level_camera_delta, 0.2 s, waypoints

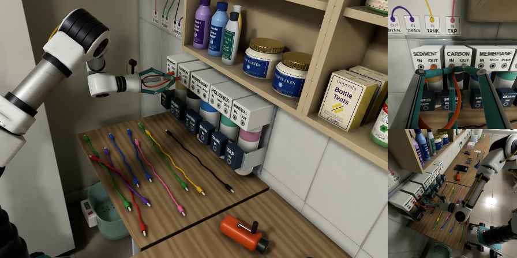R -50 509 1152, 86 6 50, 41 49 -77, 3, tips 0 -6 198, 8 3 199, -8 4 200. Base. Camera 780, 4 54 84, 100 -8 0

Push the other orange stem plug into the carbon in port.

R515500509500500500523t500519492i473486487m528484486 B500500500
